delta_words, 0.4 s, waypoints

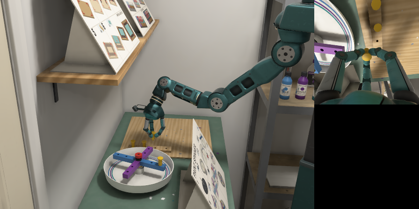R -9 746 1423, -1 100 0, 71 1 70, 11, tips 0 -14 152, 13 7 152, -11 7 152. Base. Camera 869, 0 39 92, 100 -1 0

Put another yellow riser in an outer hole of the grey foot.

R left 17 up 29 near 73 ccw 26 close 11t500507497i490494495m509495495 B500500500
